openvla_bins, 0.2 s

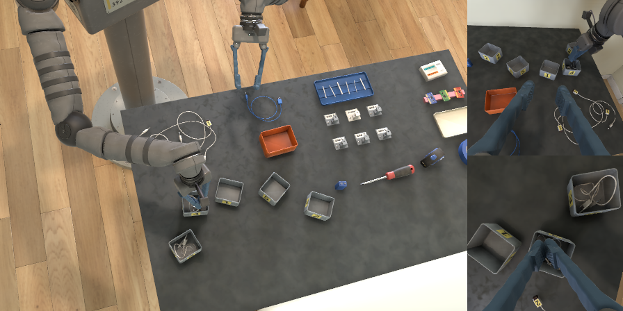R -106 144 1371, 6 56 83, -83 50 -27, 0. L 40 -207 1290, -5 95 30, -99 -2 -10, 36. Camera 2226, 10 -34 -93

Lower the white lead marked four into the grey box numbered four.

129 131 133 128 128 128 0 128 128 128 128 128 128 74
